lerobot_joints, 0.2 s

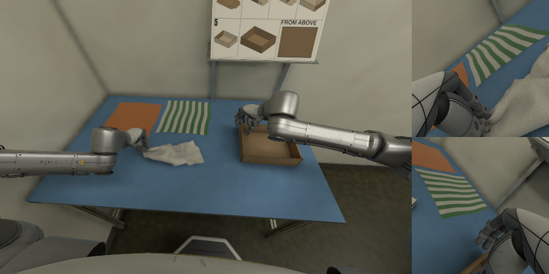R joints 54 55 -65 125 39 -63 55, 604 -116 929, 4 3 -100, 86 51 5, 45, tips 14 20 134, 24 82 135, 7 82 135, -11 82 131. L joints 39 81 -78 134 12 -58 92, 512 318 853, 4 0 -100, -100 -1 -4, 0, tips 17 -41 134, 26 -53 135, 9 -54 136, -11 -52 132. Torso joints 721. Base. Head 5 50. Camera 132 7 1416, 64 6 -77, 9 -100 0
{"right_j1.pos": 53.5, "right_j2.pos": 55.5, "right_j3.pos": -64.8, "right_j4.pos": 124.8, "right_j5.pos": 39.2, "right_j6.pos": -63.3, "right_j7.pos": 54.9, "right_grip.pos": 44, "right_thumb_x.pos": 13.6, "right_thumb_y.pos": 20.1, "right_thumb_z.pos": 134.1, "right_index_x.pos": 24.5, "right_index_y.pos": 81.7, "right_index_z.pos": 135.4, "right_middle_x.pos": 6.6, "right_middle_y.pos": 81.9, "right_middle_z.pos": 135.3, "right_ring_x.pos": -11.4, "right_ring_y.pos": 82.0, "right_ring_z.pos": 131.1, "left_j1.pos": 39.4, "left_j2.pos": 81.0, "left_j3.pos": -78.1, "left_j4.pos": 133.8, "left_j5.pos": 12.4, "left_j6.pos": -57.9, "left_j7.pos": 91.6, "left_grip.pos": 0, "left_thumb_x.pos": 17.0, "left_thumb_y.pos": -41.3, "left_thumb_z.pos": 134.5, "left_index_x.pos": 25.6, "left_index_y.pos": -53.2, "left_index_z.pos": 135.4, "left_middle_x.pos": 8.8, "left_middle_y.pos": -54.1, "left_middle_z.pos": 135.7, "left_ring_x.pos": -11.3, "left_ring_y.pos": -51.6, "left_ring_z.pos": 131.8, "t1.pos": 721.4, "forward.pos": 0.0, "left.pos": 0.0, "turn_left.pos": 0.0, "pan.pos": 4.9, "tilt.pos": 49.9}

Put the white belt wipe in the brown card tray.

{"right_j1.pos": 55.6, "right_j2.pos": 49.5, "right_j3.pos": -67.4, "right_j4.pos": 124.1, "right_j5.pos": 35.7, "right_j6.pos": -68.1, "right_j7.pos": 60.5, "right_grip.pos": 44, "right_thumb_x.pos": 14.0, "right_thumb_y.pos": 19.8, "right_thumb_z.pos": 134.2, "right_index_x.pos": 24.5, "right_index_y.pos": 81.8, "right_index_z.pos": 135.4, "right_middle_x.pos": 6.6, "right_middle_y.pos": 81.9, "right_middle_z.pos": 135.3, "right_ring_x.pos": -11.4, "right_ring_y.pos": 82.1, "right_ring_z.pos": 131.1, "left_j1.pos": 39.5, "left_j2.pos": 81.1, "left_j3.pos": -78.1, "left_j4.pos": 133.9, "left_j5.pos": 12.6, "left_j6.pos": -57.9, "left_j7.pos": 91.5, "left_grip.pos": 0, "left_thumb_x.pos": 21.9, "left_thumb_y.pos": -80.8, "left_thumb_z.pos": 114.0, "left_index_x.pos": 18.6, "left_index_y.pos": -30.6, "left_index_z.pos": 123.9, "left_middle_x.pos": 5.2, "left_middle_y.pos": -40.9, "left_middle_z.pos": 128.5, "left_ring_x.pos": -11.3, "left_ring_y.pos": -52.0, "left_ring_z.pos": 131.8, "t1.pos": 719.9, "forward.pos": 0.1, "left.pos": -0.1, "turn_left.pos": 0.0, "pan.pos": 5.0, "tilt.pos": 49.9}
